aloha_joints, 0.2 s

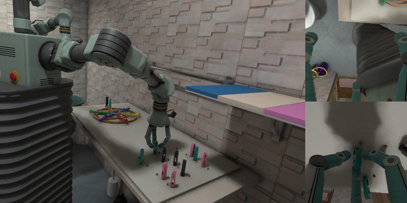R joints 68 123 -97 110 -107 72 -69, 108 -632 899, 0 0 -100, -83 -56 0, 25, tips 0 -20 146, 17 10 147, -18 11 146. L joints 107 20 -68 120 -110 132 -32, 326 53 1166, 0 0 -100, 0 -100 0, 142, tips 0 82 147, 71 -41 147, -71 -41 147. Torso joints 382. Base. Camera -641 -867 1279, 91 33 -25, 36 -93 10
[1.867, 0.356, -1.194, 2.097, -1.914, 2.299, -0.552, 1.00, 0.000, 0.082, 0.147, 0.071, -0.041, 0.147, -0.071, -0.041, 0.147, 1.180, 2.150, -1.700, 1.920, -1.865, 1.261, -1.204, 0.17, 0.000, -0.020, 0.146, 0.017, 0.010, 0.147, -0.018, 0.011, 0.146, 0.382, 0.000, 0.000, 0.000]

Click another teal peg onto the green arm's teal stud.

[1.867, 0.357, -1.194, 2.097, -1.914, 2.299, -0.552, 1.00, 0.000, 0.082, 0.147, 0.071, -0.041, 0.147, -0.071, -0.041, 0.147, 1.180, 2.151, -1.698, 1.920, -1.865, 1.261, -1.204, 0.12, 0.000, -0.016, 0.146, 0.012, 0.007, 0.147, -0.014, 0.009, 0.146, 0.382, 0.000, 0.000, 0.000]
